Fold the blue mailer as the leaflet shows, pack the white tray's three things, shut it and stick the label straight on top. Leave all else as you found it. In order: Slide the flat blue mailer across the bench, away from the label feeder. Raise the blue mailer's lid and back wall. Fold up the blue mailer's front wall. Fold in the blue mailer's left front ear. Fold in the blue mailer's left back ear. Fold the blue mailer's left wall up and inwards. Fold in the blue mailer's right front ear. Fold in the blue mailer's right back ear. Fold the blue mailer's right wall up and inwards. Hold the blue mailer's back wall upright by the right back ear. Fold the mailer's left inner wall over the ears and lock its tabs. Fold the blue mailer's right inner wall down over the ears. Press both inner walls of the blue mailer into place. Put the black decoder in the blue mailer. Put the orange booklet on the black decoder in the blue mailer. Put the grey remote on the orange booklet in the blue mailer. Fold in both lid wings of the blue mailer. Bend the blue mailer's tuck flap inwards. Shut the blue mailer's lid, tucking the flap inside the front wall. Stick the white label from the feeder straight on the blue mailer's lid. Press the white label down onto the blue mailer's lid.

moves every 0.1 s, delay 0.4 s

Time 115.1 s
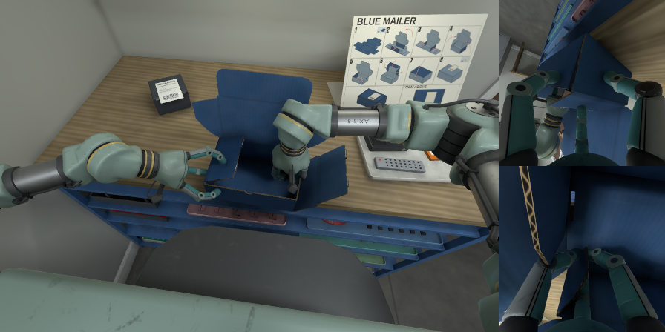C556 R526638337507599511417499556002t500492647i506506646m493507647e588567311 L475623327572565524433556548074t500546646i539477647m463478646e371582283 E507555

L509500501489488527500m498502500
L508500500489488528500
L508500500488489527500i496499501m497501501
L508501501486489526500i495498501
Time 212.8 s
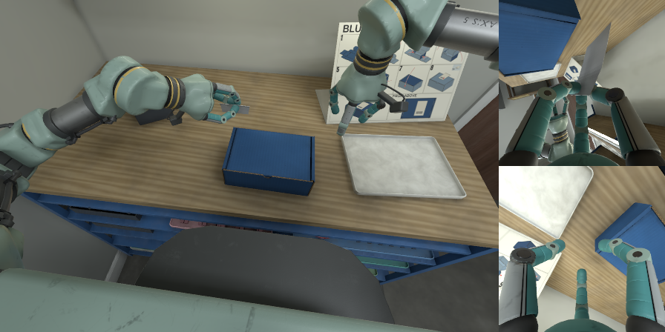C556 R558597351509599509400509499059t500462647i532518647m467519647e606537300 L491593358570555546439512578000t500507647i508495646m496497646e386581303 E507555

L529498487
hold
hold
hold
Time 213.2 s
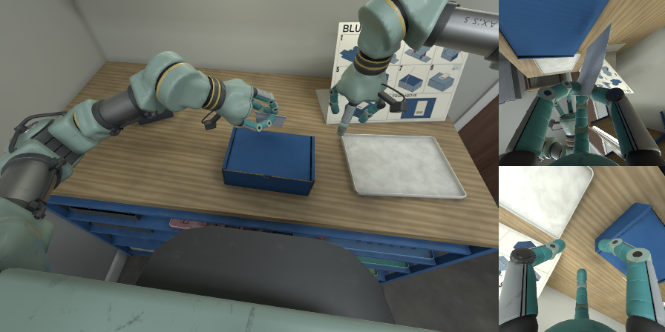C556 R557597351509599509400509499059t500462647i532518647m467519647e606537300 L515592349576558530450522584000t500507647i508495646m496497646e406583316 E507555

hold
hold
hold
hold
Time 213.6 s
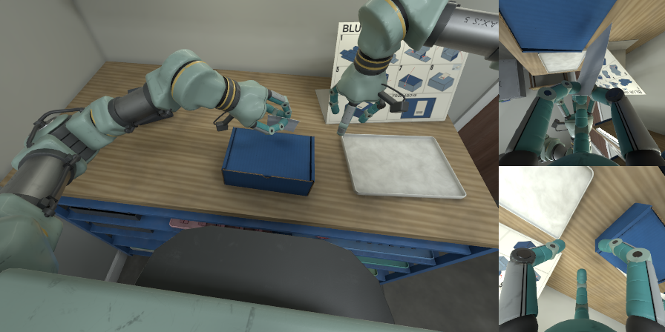C556 R557597351509599509400509499059t500462647i532518647m467519647e606537300 L518592348576559528452523584000t500507647i508495646m496497646e409583318 E507555

L499499499
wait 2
L498500498500499497500
L497501496499498494500
L497506495499497493500
R497499500 L497511495499497494500e493517488
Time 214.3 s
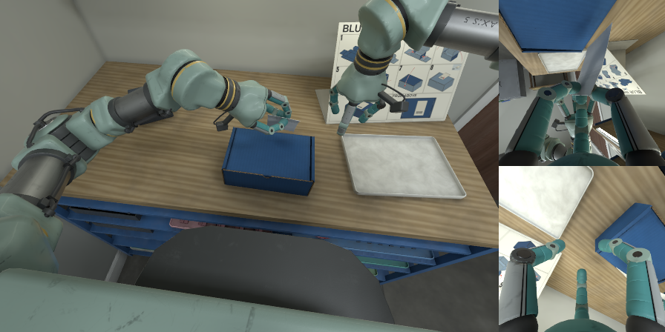C556 R557597351509599509400509499059t500462647i532518647m467519647e606537300 L518592348576559528452523584000t500507647i508495646m496497646e409583318 E507555

R486503507 L498517496
R473508515 L499520496500499498500
R462512522 L498520491
R457514525 L497519485
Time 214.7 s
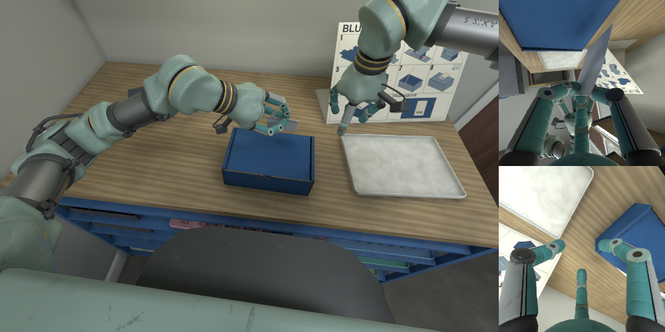C556 R557597351509599509400509499059t500462647i532518647m467519647e606537300 L517593347578556529451525584000t500507647i508495646m496497646e408586316 E507555

R455514526 L496517480
R455513526 L496518477
R455514526 L497519478
R456514526 L498521479
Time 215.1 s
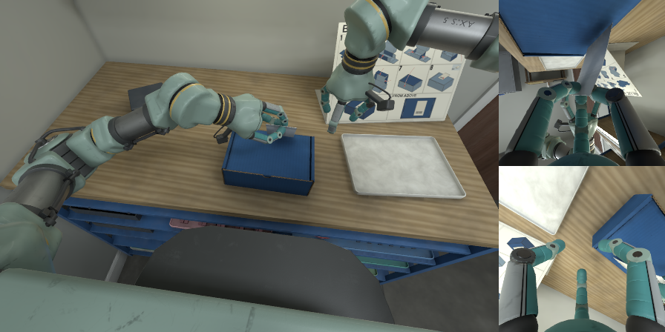C556 R550600356509599509400509499059t500462647i532518647m467519646e596539306 L516600346579554529451527583000t500507647i508495646m496497646e405592311 E507555

R456514526 L498523482
R458513525 L498523485
R469509518 L499517489
R482505509
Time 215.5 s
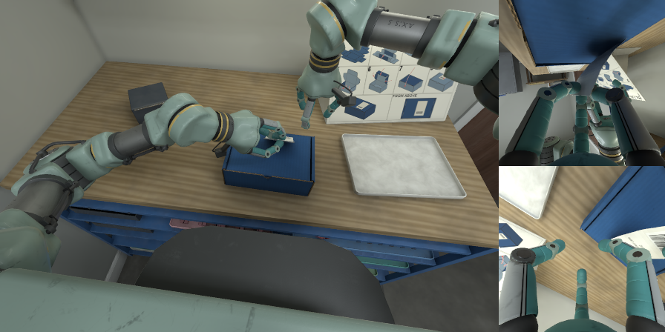C556 R538604363509599508400509499059t500462647i532518647m467519646e586541311 L516605340579553530451527583000t500507647i508495646m496497646e404596308 E507555

hold
hold
hold
R500498499
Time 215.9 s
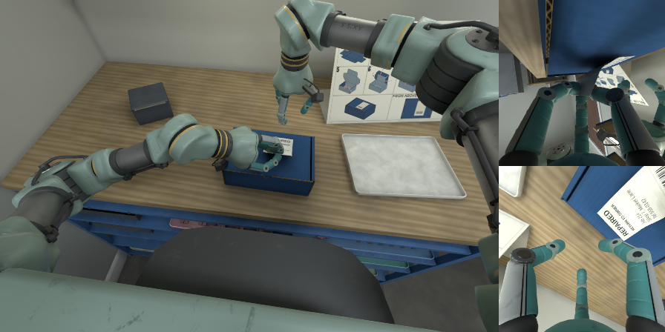C556 R524609372509599508400509499059t500462647i532519647m467519646e568545316 L515612335579553530451528583000t500507647i508495646m496497646e403601303 E507555

hold
hold
hold
hold
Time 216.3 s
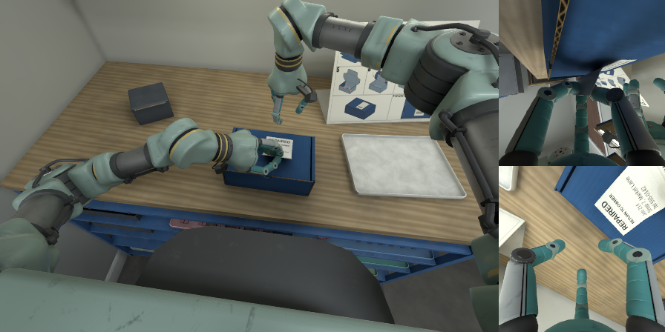C556 R523609372509599509400509499059t500462647i532518647m467519646e568545317 L515613335579553530451527583000t500507647i509495646m496497646e403602303 E507555

R502498498
hold
R502498499
hold
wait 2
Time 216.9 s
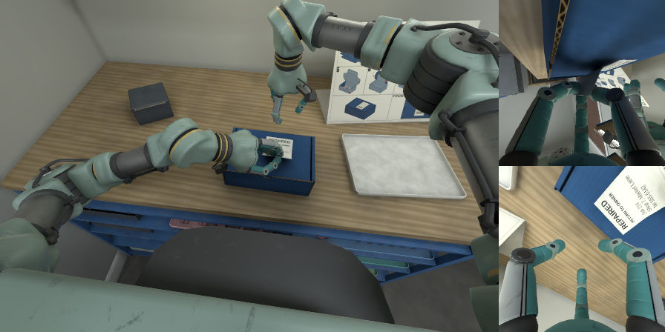C556 R523609372509599509400509499059t500462647i532518647m467519646e568545317 L515613335579553530451527583000t500507647i509495646m496497646e403602303 E507555

R502503490 L502499498500499500500
R503508482 L503499498e502499502
R504512475 L504499498500498500500e503500502
R504514474 L504498498500498500500
R504516478 L503499498500498500500
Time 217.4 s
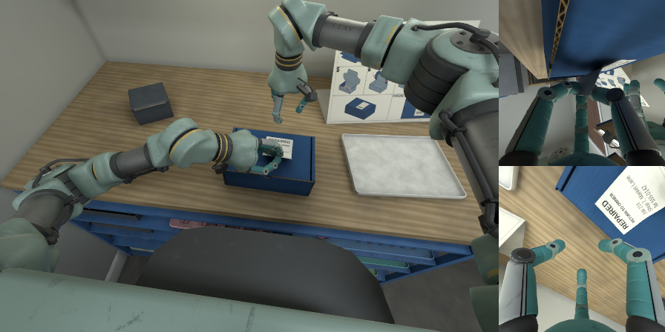C556 R523609373509599509400509499059t500462647i532518647m467519646e568545317 L515613335579553530451527583000t500507647i509495646m496497646e403602303 E507555

R502517484
R501516490
R501512494
R501507496
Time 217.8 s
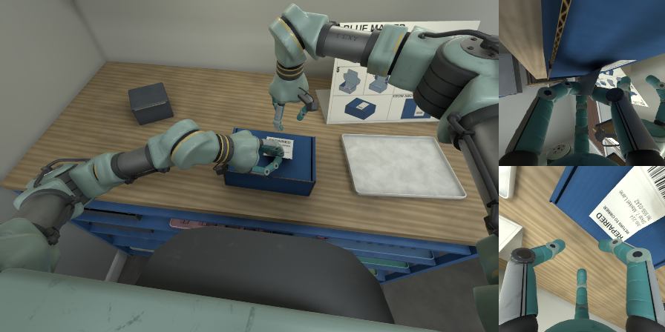C556 R524613366509599509400509499059t500462647i532518647m467519646e574548316 L516613335579553531449528582000t500507647i509495646m496497646e404602303 E507555

hold
R501503495
R500502493
R500502490
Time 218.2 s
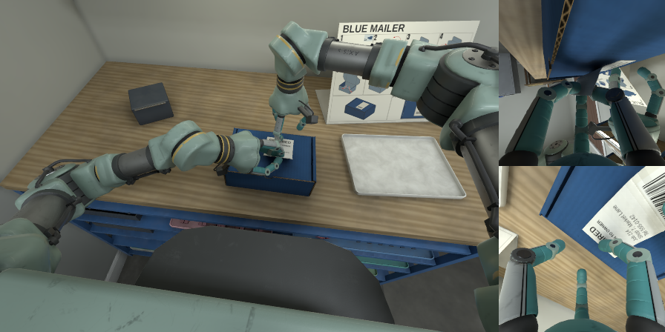C556 R524618363509599509400509499059t500462647i532518646m467519646e575550315 L516613335579553532449528581000t500507647i509495646m496497646e404602303 E507555

R499501489i504501502 L501498499
R500501490i506502502
Ri508503502
Ri509503503
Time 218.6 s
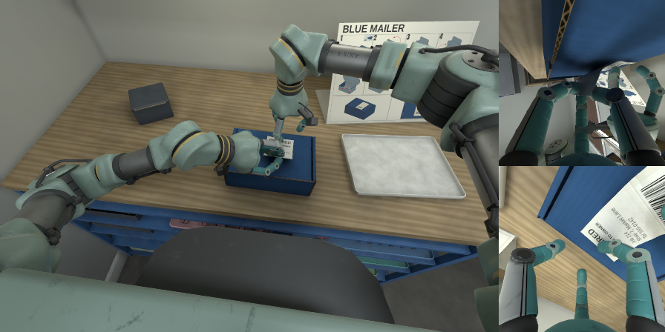C556 R524618362508599509400509499057t500462647i529518645m467519646e576551315 L516613335579553532449528581000t500507647i509495646m496497646e404602303 E507555

Ri510503503
Ri510503503
Ri511504502
Ri511504502 Lt500492496
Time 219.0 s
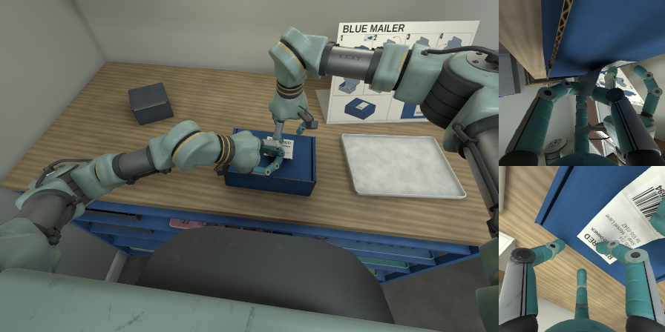C556 R524618360508599509400509500056t500462647i528517645m467519646e577551315 L516613335578553532449528581000t500507647i509495646m496497646e404602303 E507555

Ri512504502 Lt500497497i496502497m504503496
Lt500505499i503498499m495498499
Ri511504502 Lt500511500i507496501m488494501
Ri511504502 Li508495501
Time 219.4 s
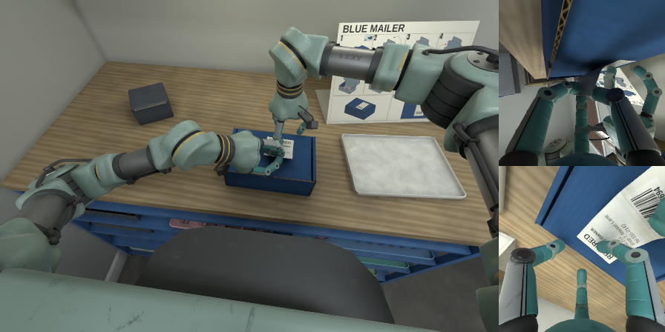C556 R524618360508599509400508500057t500462647i530518646m467519646e577551315 L516613335579553532449528581000t500507647i509495646m496497646e404602303 E507555

Lt500507501i508495502
Lt500503500i506496501
Ri511505503 Lm498499500
L501499498i502497501
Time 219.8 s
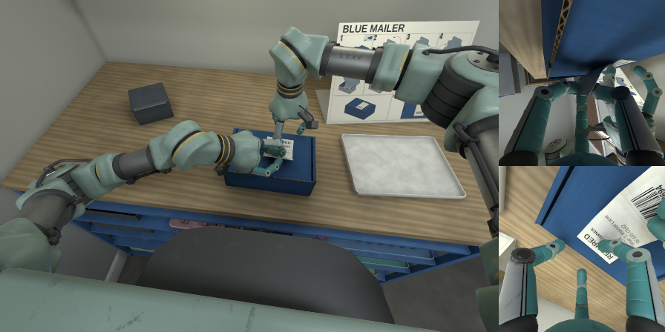C556 R524618360508599509400508500059t500462647i532518646m467519646e577551315 L516613335579553532449528581011t500514646i512494645m490494646e404602303 E507555

L501500496
L500501493
Ri510505502 L500502491i500497501
L500502489i499497501
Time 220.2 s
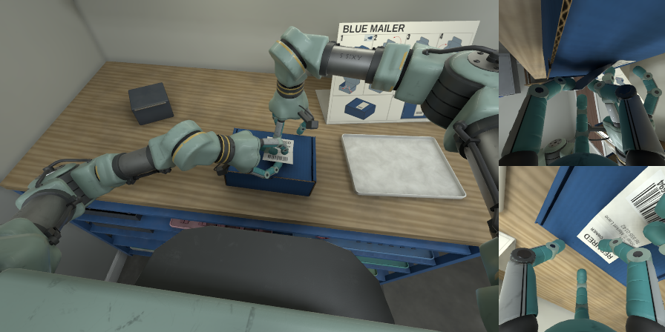C556 R524618360508599509400508500059t500462647i533518647m467519646e577550315 L516613335578553532449528581023t500519646i519491646m484491647e404602303 E507555

L499502488i498497501
Ri506504501 L499502487
L499502486i499495500
R501504499i503503501 L496499486i499499499
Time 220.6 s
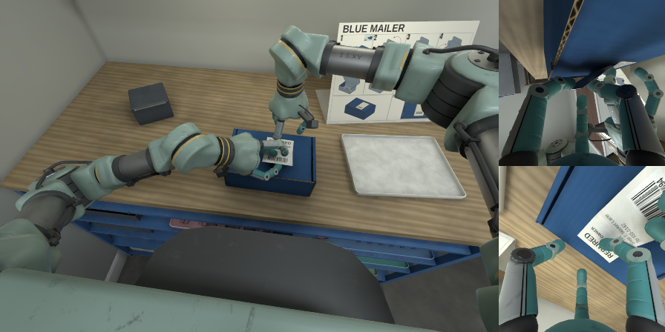C556 R524617360508599509400508500061t500462647i535519647m467519646e577550315 L516614334578553532448527581024t500519646i519491647m483491647e404603302 E507555

R501504503i503503501 L481490483
R502503507501499499500i502502501 L464479482i500502499e463480489
R503503511i501502501 L449467487e449465487
R503503512501498499500i498501501 L442459494e442454485
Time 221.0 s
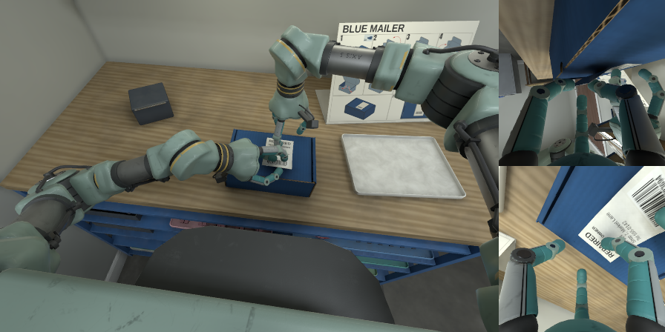C556 R524617360508599508400508499062t500462647i537520647m467519646e577550315 L515615330579553532449528581023t500519646i517488647m483491647e403605301 E507555

R503504511i494500501 L440455501e441447481
R503504506i491499500 L440453505e442443475
R502504497502500499500i489499500 L440453506e445441469
R501504488i487498500 L443454506e450443465
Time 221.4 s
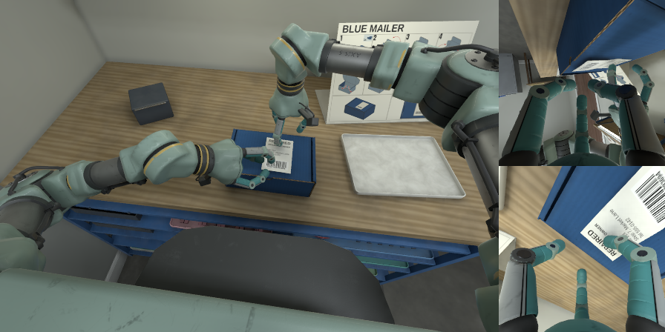C556 R524617363508599508400508498066t500462647i542522647m467519646e575550316 L502607326578553532448528581023t500519646i516490646m483491647e390596297 E507555

R500504481i487497499 L458466503
R499504478i489497499
R498503477 L492490500
R498502475i499498501
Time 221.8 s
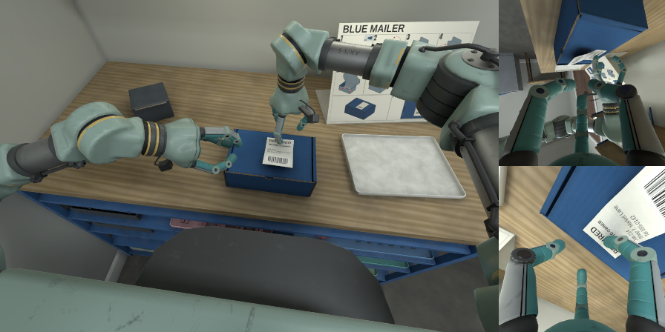C556 R524617363508599508400508497063t500462647i537521647m467519646e576550316 L483593328578554532448527581023t500519646i517490646m483491647e373579288 E507555

R498501475i504500502
R498501474i507501502
R497501474i509502502
R497501474i511503502 L500499498
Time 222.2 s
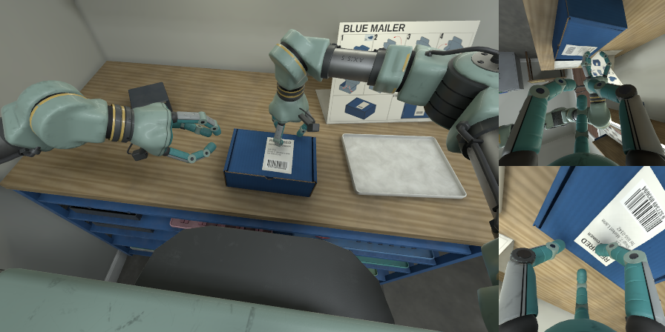C556 R524618356508599509400509498053t500462647i523517645m467519646e579551314 L477588328579553532449528581023t500519646i517490646m483491647e368572284 E507555

R497501474i512504503
R497501474i513504503
R497501474i512504502
R498502475i512505502
